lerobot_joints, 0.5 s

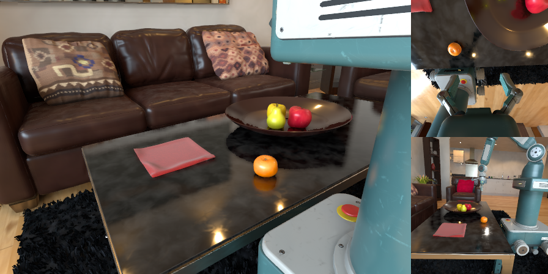R joints 28 44 121 0 15 -28, 381 -189 717, 0 0 -100, 0 -100 0, 70. Base. Camera -49 347 790, 80 -46 -38, -52 -85 -5
{"j1.pos": 27.7, "j2.pos": 43.8, "j3.pos": 121.4, "j4.pos": 0.2, "j5.pos": 14.8, "j6.pos": -27.8, "grip.pos": 100, "forward.pos": 0.0, "left.pos": 0.0, "turn_left.pos": 0.0}

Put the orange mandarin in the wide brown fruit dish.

{"j1.pos": 20.9, "j2.pos": 54.7, "j3.pos": 121.9, "j4.pos": -0.4, "j5.pos": 4.1, "j6.pos": -16.0, "grip.pos": 100, "forward.pos": -0.1, "left.pos": -0.2, "turn_left.pos": 0.0}
